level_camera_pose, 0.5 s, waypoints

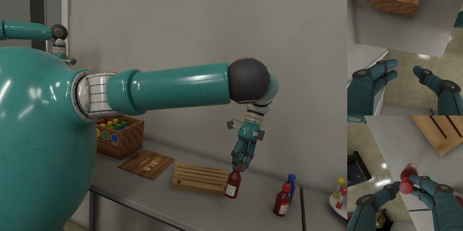R 252 364 718, -17 96 -20, 67 27 70, 11, tips 0 -14 145, 12 15 147, -12 14 146. L -505 271 1168, 1 100 0, -31 0 -95, 28, tips 0 23 145, 12 -22 147, -12 -22 146. Base. Camera 541, 4 29 96, 99 -12 0
R563591430483596480567527570011t500500500i500500500m500500500 L374568542501600500469500405028t500500500i500500500m500500500 B500500500

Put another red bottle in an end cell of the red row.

R522581458481597484576524560000t500514494i500486495m500488495 Lt500499500m500501500
